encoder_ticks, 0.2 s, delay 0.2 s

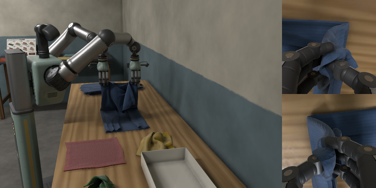R joints 133 18 -129 79 -77 45 -108, 594 -178 231, -1 0 -100, -34 -94 0, 1, tips 0 -5 142, 23 2 144, 0 13 147, -23 4 144. L joints 135 -2 -101 97 -70 43 83, 397 -98 233, 0 0 -100, 34 94 0, 0, tips 0 4 142, 23 -2 143, 0 -14 147, -23 -4 144. Torso joints 614. Base. Camera -286 -1691 674, 50 82 -29, 85 -52 0
3564,2248,576,2947,1177,2557,816,1,0,-5,142,23,2,144,0,13,147,-23,4,144,3587,2020,903,3155,1247,2537,2996,0,0,4,142,23,-2,143,0,-14,147,-23,-4,144,614,0,0,2048

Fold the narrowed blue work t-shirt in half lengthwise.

3545,2194,581,2892,1177,2576,822,0,0,4,137,23,1,143,0,0,142,-23,2,143,3591,2065,882,3187,1247,2538,2977,0,0,-5,137,23,-3,143,0,-3,143,-23,-3,143,613,-10,-27,2047
